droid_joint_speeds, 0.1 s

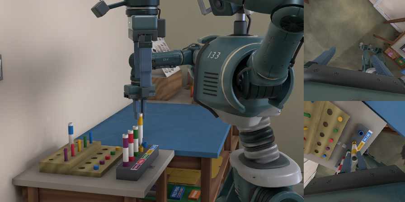R joints 112 97 -113 132 -93 91 -77, 289 -379 175, 0 0 -100, -92 -39 0, 18. L joints -3 124 23 97 127 -102 19, 358 402 436, 0 0 -100, 0 -100 0, 110. Torso joints 425. Base. Camera 451 1312 563, -12 -97 -19, -99 12 -1

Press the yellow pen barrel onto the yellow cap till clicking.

[-0.14, -0.01, -0.10, -0.01, -0.15, -0.19, 0.00, 1.00, 0.00, 0.00, 0.00, 0.00, 0.00, 0.00, 0.00, 0.00, 0.000, 0.000, 0.000, 0.00]
